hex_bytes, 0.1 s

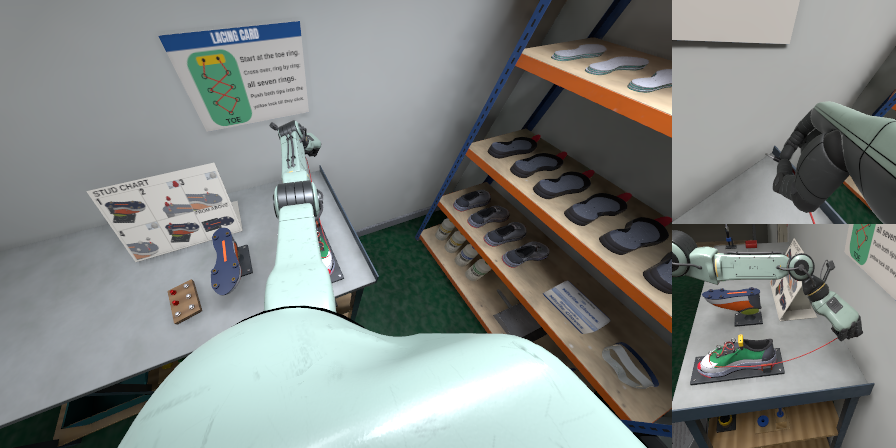R -145 637 842, -27 94 23, 65 0 76, 0, tips 22 46 129, 25 64 131, 8 54 75, -14 52 67. Base. Camera 822, 0 81 59, 100 0 0

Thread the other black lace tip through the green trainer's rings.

800800800800800800FFF8008008008008008008008008008008008007F3800800
